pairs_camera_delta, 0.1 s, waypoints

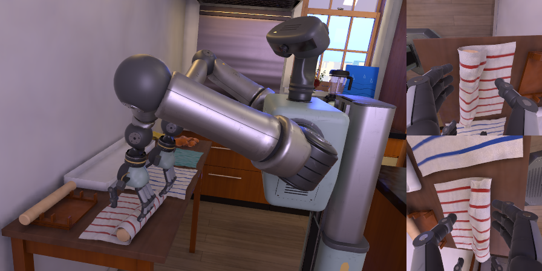R -175 174 1027, -32 90 31, 92 37 -14, 67, tips 0 -43 145, 23 41 147, 0 42 147, -23 42 147. L -222 217 873, -19 94 29, -95 -25 19, 79, tips 0 49 145, 23 -48 147, 0 -48 146, -23 -47 147. Base. Camera 545, 8 -96 -27

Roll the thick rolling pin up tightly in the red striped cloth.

R: position x=-2 y=+14 z=+4 rotation rx=-0.1 ry=+0.8 rz=-1.6 grip=+1 thumb thumb_x=+0 thumb_y=+0 thumb_z=+0 index index_x=+0 index_y=+0 index_z=+0 middle middle_x=+0 middle_y=+0 middle_z=+0 ring ring_x=+0 ring_y=+0 ring_z=+0 | L: position x=-1 y=+15 z=+4 rotation rx=-0.3 ry=+0.8 rz=-0.5 grip=+1 thumb thumb_x=+0 thumb_y=+0 thumb_z=+0 index index_x=+0 index_y=+0 index_z=+0 middle middle_x=+0 middle_y=+0 middle_z=+0 ring ring_x=+0 ring_y=+0 ring_z=+0 | base forward=+0 left=+0 turn_left=+0.0
